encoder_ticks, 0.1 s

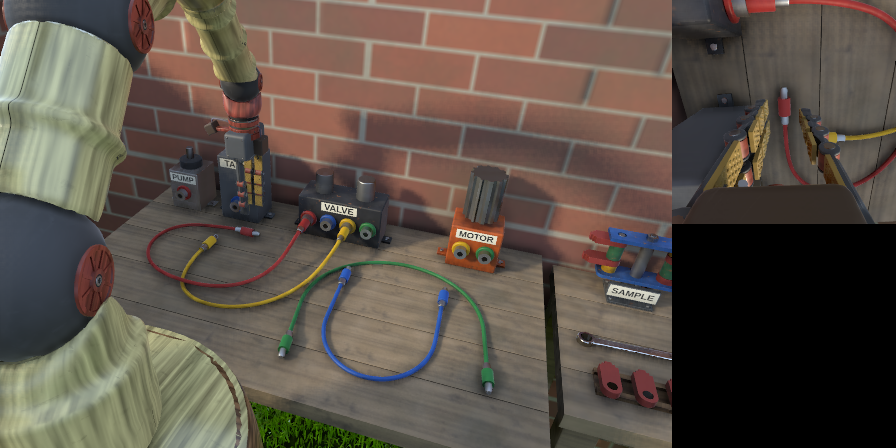R joints -14 48 20 67 -1 45 105, 728 167 97, 0 -1 -100, -100 1 0, 36. Torso joints 352. Base. Camera -181 -309 693, 81 24 -54, 31 -95 4
1894,2589,2274,2815,2039,2558,3238,36,352,0,0,2048

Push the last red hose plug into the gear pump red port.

1886,2586,2284,2824,2025,2529,3256,30,352,0,0,2048
